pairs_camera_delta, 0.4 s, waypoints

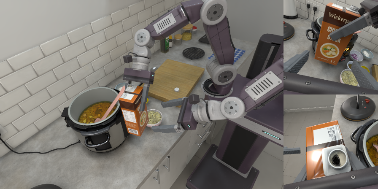R -31 46 700, -16 98 7, -90 -18 39, 61. L 73 84 684, -77 17 62, 35 -70 63, 110. Camera 807, -10 -73 -68

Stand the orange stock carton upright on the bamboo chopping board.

R: position x=+8 y=+0 z=+2 rotation rx=+2.0 ry=-2.8 rz=-0.3 grip=-10 | L: position x=-13 y=-8 z=+8 rotation rx=-1.5 ry=-1.5 rz=+3.6
